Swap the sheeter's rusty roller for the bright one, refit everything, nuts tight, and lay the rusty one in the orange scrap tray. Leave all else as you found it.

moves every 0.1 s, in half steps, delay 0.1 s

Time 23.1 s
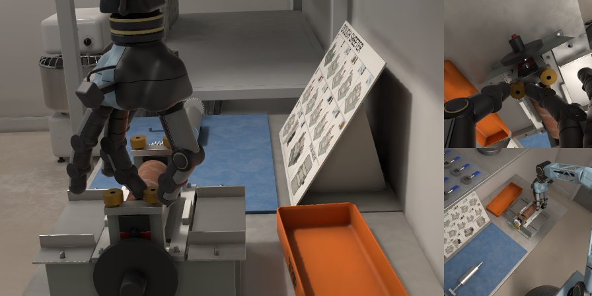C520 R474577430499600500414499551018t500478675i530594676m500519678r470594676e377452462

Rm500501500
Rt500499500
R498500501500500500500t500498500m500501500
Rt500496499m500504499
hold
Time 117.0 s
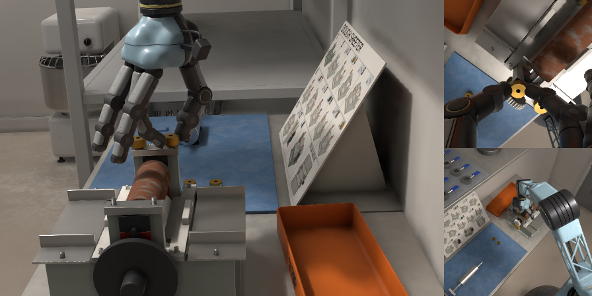C520 R476576480499600500423499436016t500479676i530601674m500519678r470601674e407435537

R498496501502400499500i500496502r500495502
R499496498500400500500
R500496500499400498500
R500496500499398498500i500497501m500472487r500497501
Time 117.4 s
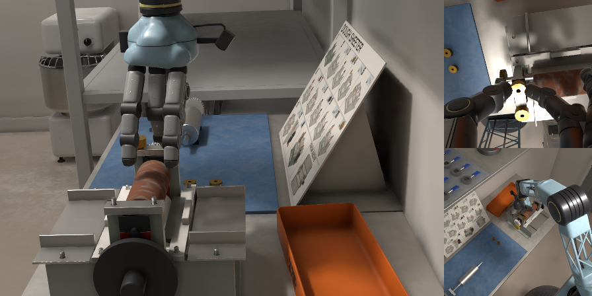C520 R476576480500600500486500401016t500480676i530597676m500520678r470596675e403433529

R499496498500398500500
R500496500500400500500
R500496500502402499500
R500496500502402499500
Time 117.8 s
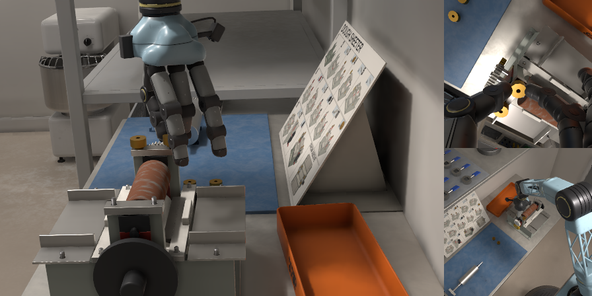C520 R476576480500600499557500418016t500480676i530594676m500520678r470594676e399431521

R500496500500400500500
R500496500500400500500
R500494500500400500500
R500494500500400500500e479500455
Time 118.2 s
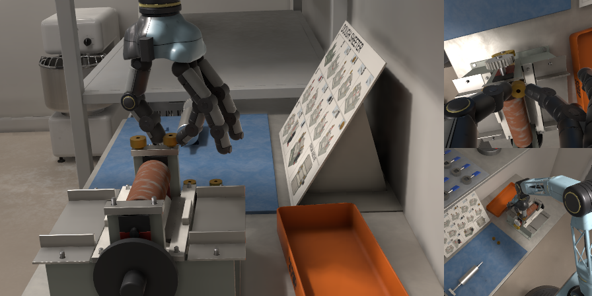C520 R476576480500600500597500477016t500479676i530594676m500520678r470594676e395431513

R500496500500398500500
R500494500500398500500
R500494500500398500500
R498494501500400500500
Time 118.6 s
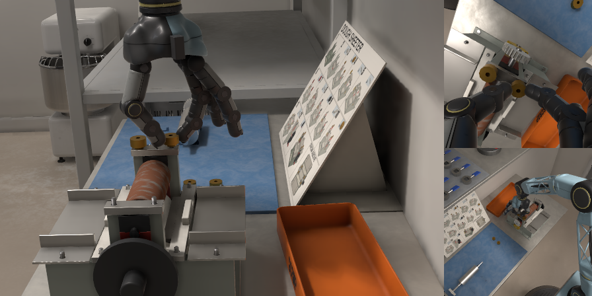C520 R476576480500600500587501550017t500479676i530594676m500519678r470594676e392432504

R498494501500400500500
R498494501500400500500
R498494501500400500500
R498494501502402499500
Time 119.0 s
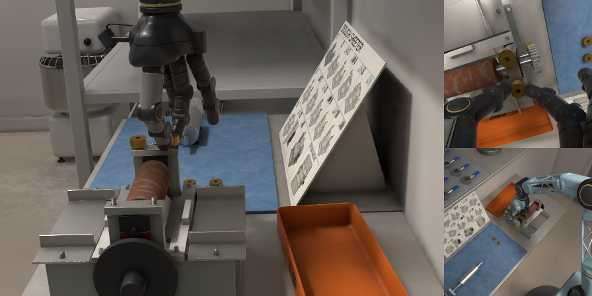C520 R476576480500600500530500595017t500479676i530594676m500519678r470594676e388433496

R498494501500404500500
R498494501499404498500
R498494501499402498500
R497494500500402500500
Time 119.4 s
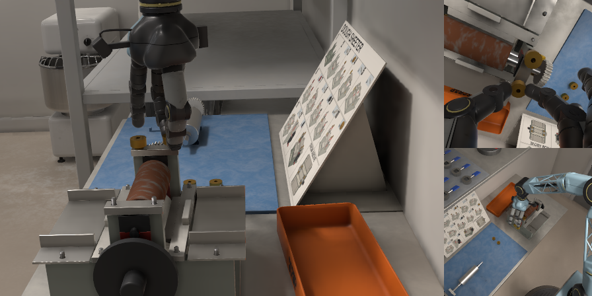C520 R476576480500600500460500592017t500479676i530594676m500519678r470594676e385436488

R497494500500418500500t500512495m500483493
R497494500500456500500t500502499m500497499
Rt500499500m500501500
R497494500500500500500
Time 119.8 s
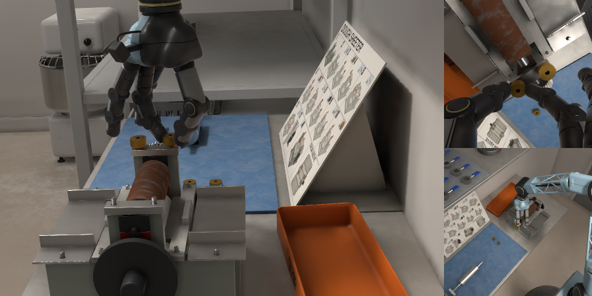C520 R476576480500600500422500563019t500478676i530594676m500520678r470594676e382439481

Rt500500499m500501500
Rt500499500
R500502500t500496500i500502499m500504500r500502499
Rt500493500i500515492m500506500r500514493
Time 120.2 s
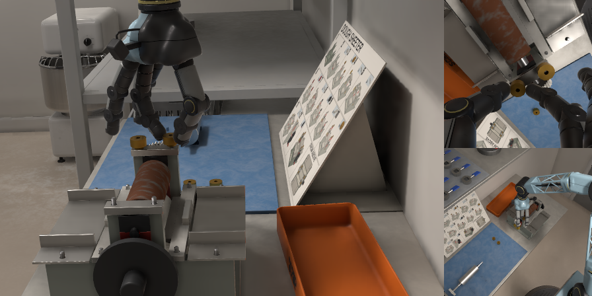C520 R476575480500600500423500563022t500476676i530594676m500522678r470594676e382439481

Ri500517491m500505500r500520489
Rt500497500i500517490m500502500
Ri500516489r500517488
Ri500514490r500512491
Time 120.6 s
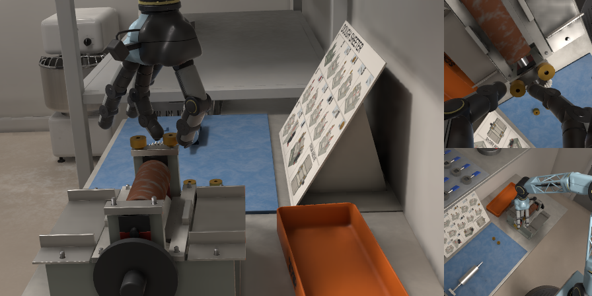C520 R476576480500600500423500564032t500471676i530611667m500526678r470612666e382439481

Ri500511492r500509493
Rr500505496
Ri500502498r500503498
hold
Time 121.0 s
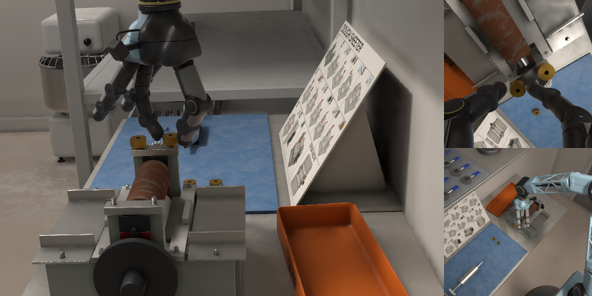C520 R476576480500600500423500564032t500471676i530623658m500526678r470623658e382439481

Ri500503497
R500496500500508500500
R500490500500528500500
R498484501500554500500
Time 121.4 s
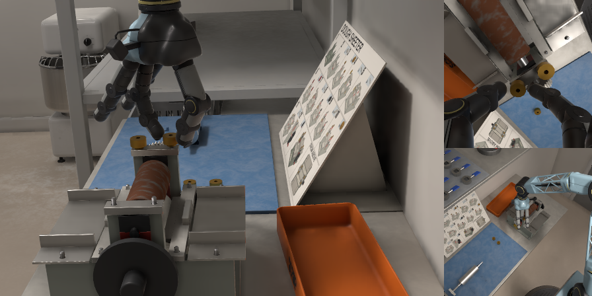C520 R476575480500600500426500567032t500471676i530622659m500526678r470625657e382439481

R500486503500578500500
R501492502500592500500
R503496500501598502500
R500498500501598502500
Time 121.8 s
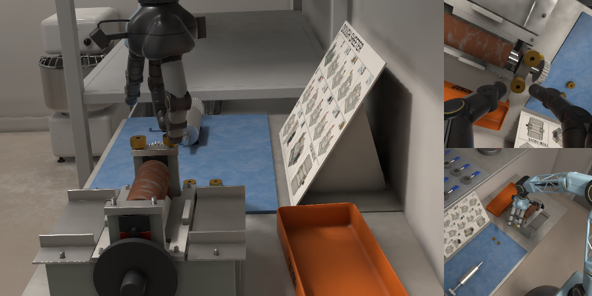C520 R476573480500600500475500597032t500471676i530622659m500526678r470625657e383434488

R500500500500598500500e512490534
R500500500500598500500
R500500500500598500500
R500500500500598500500
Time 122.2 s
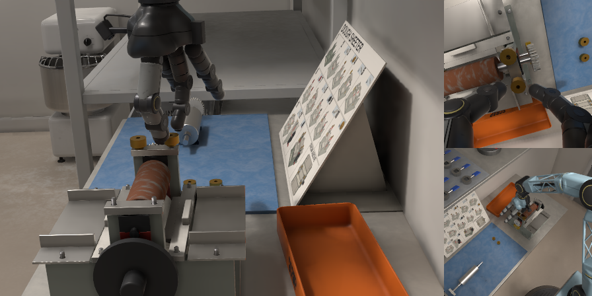C520 R476573480500600500546500589032t500471676i530622659m500526678r470625657e386432496

R498500501500598500500
R498500501501598502500
R500500500501598502500
R500500500500598500500
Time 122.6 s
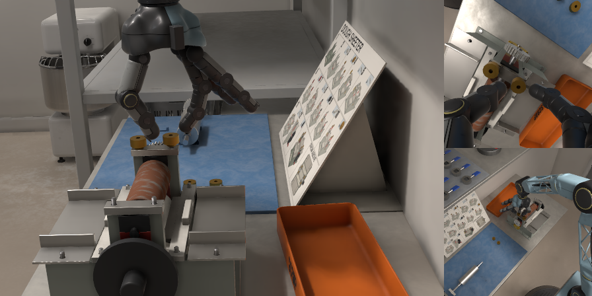C520 R476573480500600500594500535032t500471676i530622659m500526678r470625657e390431504

R500500500500598500500
R500500500500598500500
R500500500500598500500
R500500500500598500500
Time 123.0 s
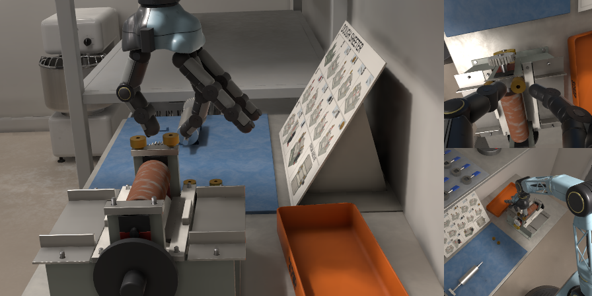C520 R476573480500600500593500464032t500471676i530622659m500526678r470625657e393430512

R498500501501598502500
R501500502501598502500
R501500502500598500500
R500500500500598500500
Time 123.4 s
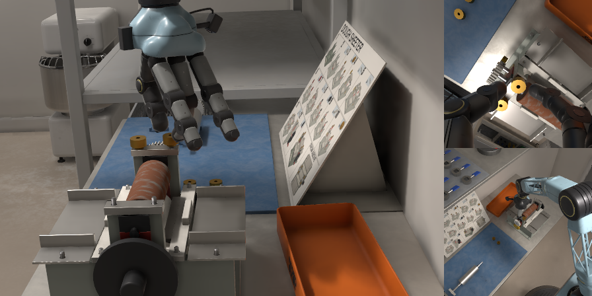C520 R476573480500600500546500411032t500471676i530622659m500526678r470625657e397430520

R500502500500598500500
R500502500501598502500
R500500500501598502500
R500500500500598500500
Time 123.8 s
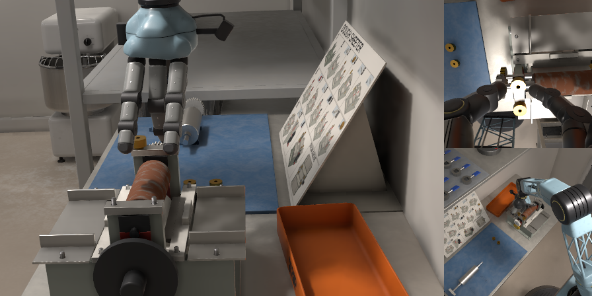C520 R476573480500600501475501403032t500471676i530622659m500526678r470625657e400431528

R500502500498598501500
R498502501500596503500
R500500500501596502500
R500500500500598500500
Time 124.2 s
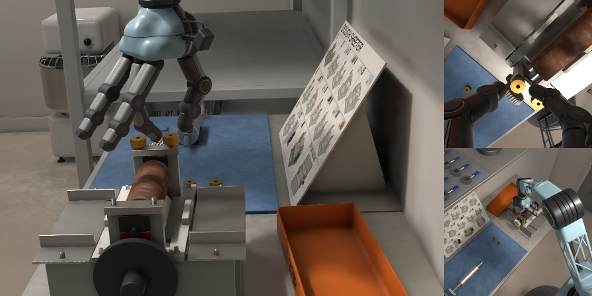C520 R476573480500600500417500444032t500471676i530622659m500526678r470625657e404433536

R500500500500598500500
R500502500500598500500
R500504500501598502500
R500508500501598502500
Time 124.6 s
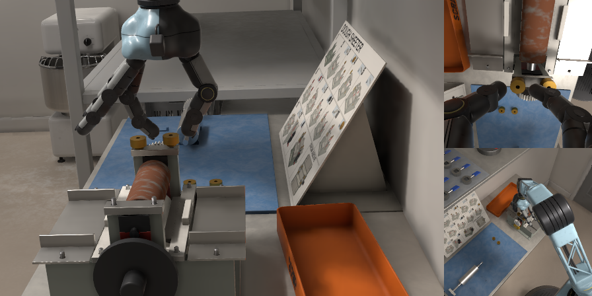C520 R476573480501600500401500513032t500471676i530622659m500526678r470625657e408436544

R500510500500586503500
R500514500498558501500
R500514500500530500500t500504500i500502498m500497500
R499508498t500506500m500495500e509510508
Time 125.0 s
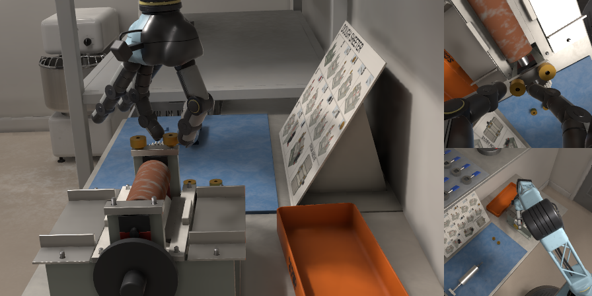C520 R476576480500600500422500562032t500471676i530622659m500526678r470625657e413440551

Rm500495500
Rt500506500i500503497m500495500
Rt500506500m500495500
Rt500501500m500495500
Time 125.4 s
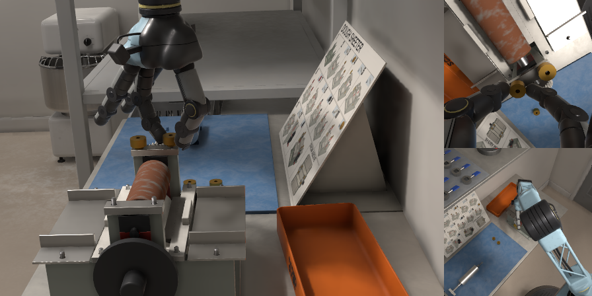C520 R476576480500600500423500564021t500477676i530621660m500521678r470625657e414442552

Rt500503498m500496498
Rt500510496i500501499m500485494r500497503
Rt500518493i500497502m500475489r500493506
Rt500520492i500493505m500472487r500492507
R500500500500486500500t500520492i500493506r500492506
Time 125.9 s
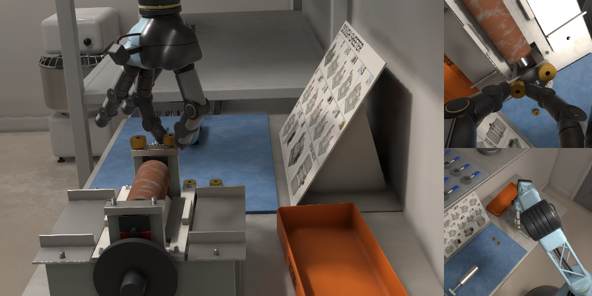C520 R476576480500600500423500564017t500478676i530617664m500519678r470621661e414442552

R500500500500448500500i500495503r500492506
R500498500499416498500i500498501r500492506
R499498498499402498500i500497502r500492505
R498498501499402498500i500493504m500472487r500492505
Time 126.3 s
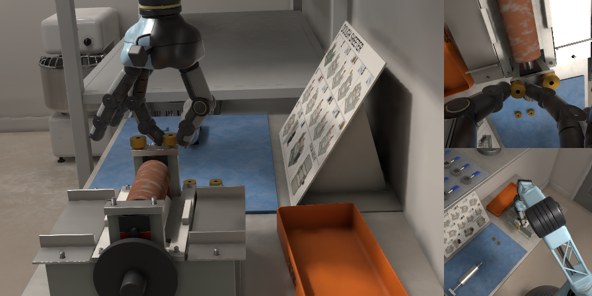C520 R476576480500600500403500526016t500479676i530609669m500519678r470612668e412440548

R500498500500402500500r500496503
R500498500500402500500i500496502r500494503
R500498500499402498500i500496502r500496502
R500496500500402497500i500496502r500499500
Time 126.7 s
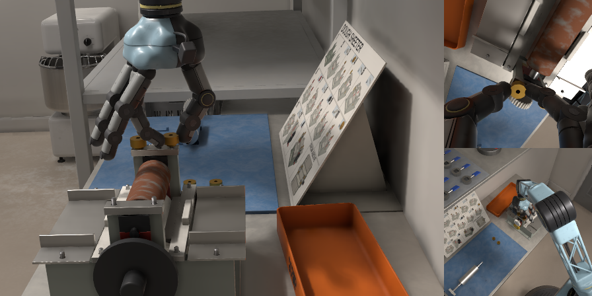C520 R476576480499600500410499455016t500479676i530603673m500519678r470604673e408436540

R500496500500402500500r500497501
R500496500500402500500i500496502r500496502
R500496500500402497500
R500496500500402497500i500497501r500495502
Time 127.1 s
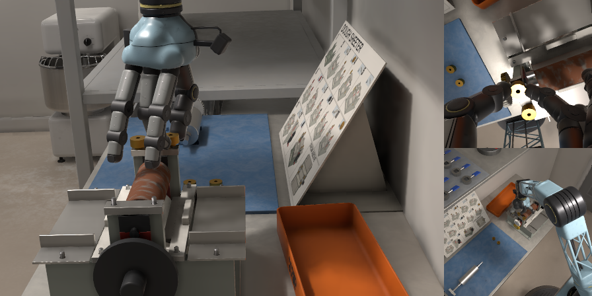C520 R476576480499600500463499407016t500479676i530599675m500519678r470600674e404433532

R500496500500402500500
R500496500500402500500
R500496500502402499500i500498500r500498501
R498496501502402499500
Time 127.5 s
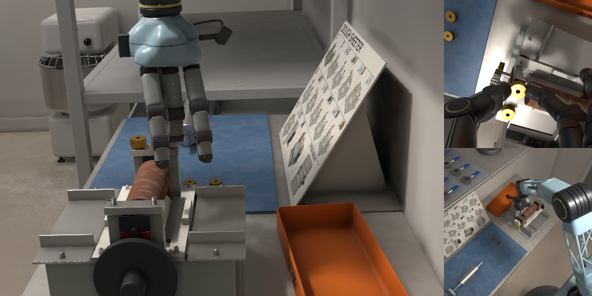C520 R476576480500600500534500406016t500479676i530596676m500519678r470596676e400432524

R500496500500402500500
R500496500499402498500
R498496501500402500500
R498496501500404500500
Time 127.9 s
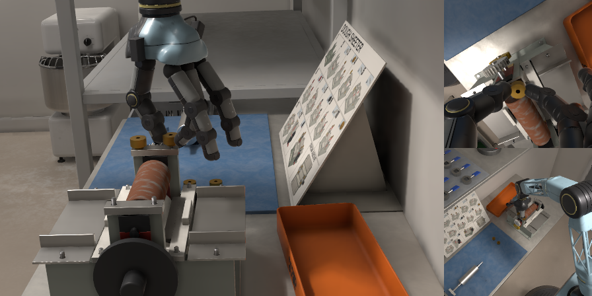C520 R476576480500600500588500452016t500479676i530594676m500519678r470594677e397431516

R498496501500404500500e479500455
R498496501500402500500
R500496500500402500500
R498496501500402500500
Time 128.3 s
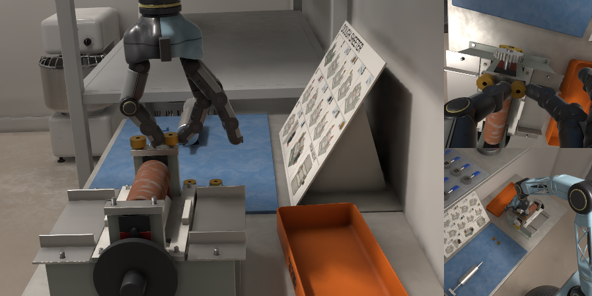C520 R476577480500600500598500522016t500479676i530594676m500519678r470594677e393431508

R498496501500402500500
R498496501500402500500
R498494501500402500500
R498494501500402500500
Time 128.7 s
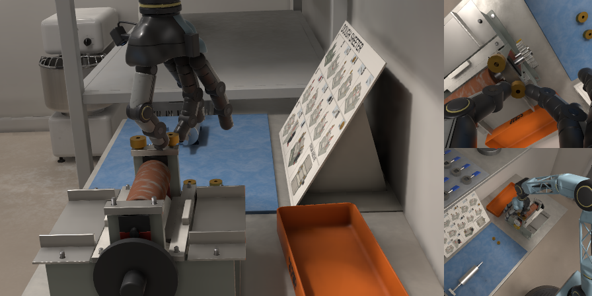C520 R476577480500600500559500581016t500479676i530594676m500519678r470594677e390433500

R497496500500402500500
R497494500500402500500
R497494500500402500500
R497496500500402500500
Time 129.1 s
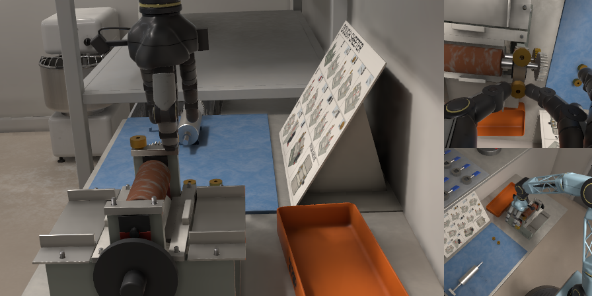C520 R476576480500600500490500600017t500479676i530594676m500519678r470594677e386435491

R497494500500402500500
R497494500499402498500
R497494500499402498500
R497494500500402500500
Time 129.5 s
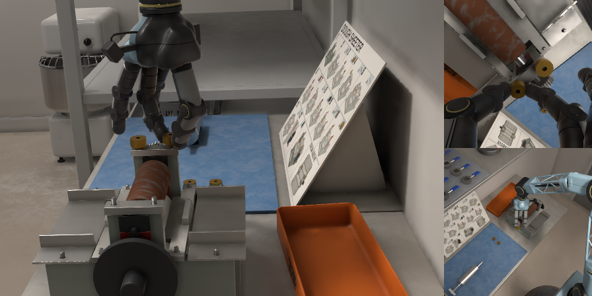C520 R476577480500600500427500568017t500479676i530594676m500519678r470594677e383438483

R497494500500404500500
R497494500500412500500e477530446
R497492500500428500500e473542434
R499498498500452500500e477542439
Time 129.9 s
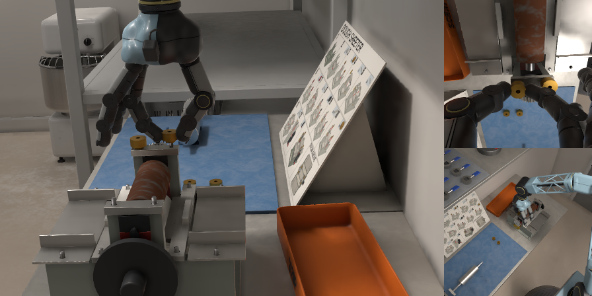C520 R476575480500600500400500507016t500479676i530594676m500519678r470594677e379443473

R500496497500478500500e484528461
hold
hold
hold
